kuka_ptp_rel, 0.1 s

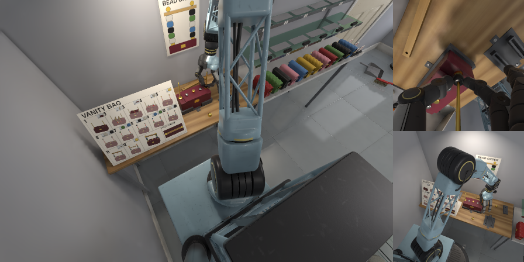R joints 23 30 -4 107 8 52 111, 599 -234 127, -11 13 -98, -79 -61 1, 18, tips 0 -22 175, 30 95 176, 0 19 177, -30 94 176. Torso joints 464. Camera -1 170 799, 44 -25 -86, -49 -87 0

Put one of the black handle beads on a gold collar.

GRIP(2.9)
SET_thumb({thumb_x 0.0, thumb_y -4.0, thumb_z 1.6})
SET_middle({middle_x 0.0, middle_y 4.8, middle_z 3.4})
